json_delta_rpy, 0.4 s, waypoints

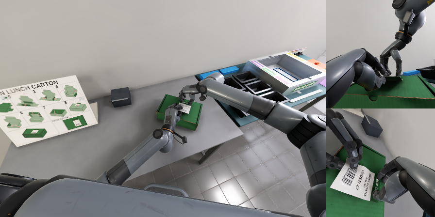R 626 -62 897, 1 0 -100, 48 88 1, 32, tips 17 23 124, 26 71 125, 6 71 124, -15 71 121. L 536 -29 910, 76 -42 -49, -63 -28 -73, 4, tips 16 -38 122, 25 -59 124, 6 -59 124, -13 -56 120. Base. Head 8 52. Camera 123 11 1445, 61 9 -79, 14 -99 0

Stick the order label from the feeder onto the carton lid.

{"right": {"position": {"x": -0.2, "y": -1.6, "z": -6.2}, "rotation": {"roll": -0.2, "pitch": 0.2, "yaw": 0.0}, "grip": 0.35, "thumb": {"thumb_x": -0.1, "thumb_y": -0.3, "thumb_z": 0.2}, "index": {"index_x": -0.1, "index_y": 2.6, "index_z": 0.4}, "middle": {"middle_x": 0.0, "middle_y": 0.2, "middle_z": 0.1}, "ring": {"ring_x": -0.4, "ring_y": -0.1, "ring_z": 0.0}}, "left": {"position": {"x": 0.0, "y": -1.0, "z": -0.7}, "rotation": {"roll": 0.0, "pitch": 0.1, "yaw": -0.1}, "grip": 0.59, "thumb": {"thumb_x": 2.8, "thumb_y": 35.6, "thumb_z": -0.6}, "index": {"index_x": 1.2, "index_y": -17.9, "index_z": 1.1}, "middle": {"middle_x": 0.0, "middle_y": -17.2, "middle_z": -0.1}, "ring": {"ring_x": -2.2, "ring_y": -21.3, "ring_z": 1.2}}}
